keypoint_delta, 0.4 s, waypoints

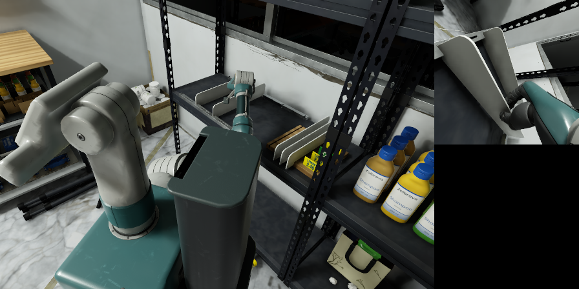R 118 637 1127, 43 80 42, -63 -7 78, 0, tips 15 39 124, 24 52 126, 7 53 125, -10 43 56, -22 42 51. Base. Camera 1360, 1 64 77, 100 -1 0

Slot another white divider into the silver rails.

R502505503498503497498503497t502516494i497490496m499494497r500500500l500500500 B500500500
